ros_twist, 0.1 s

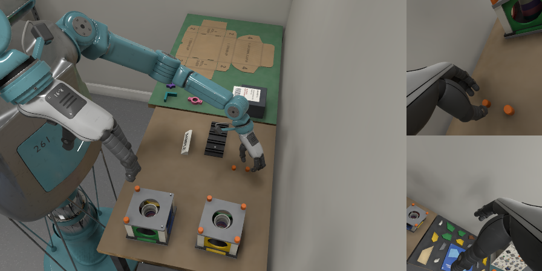R 413 -138 592, 0 0 -100, 100 0 0, 96, tips 15 -12 123, 21 106 124, 4 106 125. L 579 346 44, 0 0 -100, -91 42 0, 34, tips 15 -22 124, 21 -72 125, 4 -71 125. Base. Camera 663 -356 997, -23 61 -76, 92 39 3

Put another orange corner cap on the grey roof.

right_twist: {linear: {x: 0.000, y: 0.000, z: 0.000}, angular: {x: 0.00, y: 0.00, z: 0.00}}
right_gripper: {position: 0.096}
right_thumb: {thumb_x: 0.000, thumb_y: 0.000, thumb_z: 0.000}
right_index: {index_x: 0.000, index_y: 0.000, index_z: 0.000}
right_middle: {middle_x: 0.000, middle_y: 0.000, middle_z: 0.000}
left_twist: {linear: {x: -0.002, y: -0.005, z: -0.067}, angular: {x: 0.00, y: 0.00, z: 0.00}}
left_gripper: {position: 0.026}
left_thumb: {thumb_x: 0.000, thumb_y: 0.000, thumb_z: 0.000}
left_index: {index_x: 0.000, index_y: 0.000, index_z: 0.000}
left_middle: {middle_x: 0.000, middle_y: 0.013, middle_z: 0.000}
cmd_vel: {linear: {x: 0.000, y: 0.000}, angular: {z: 0.00}}
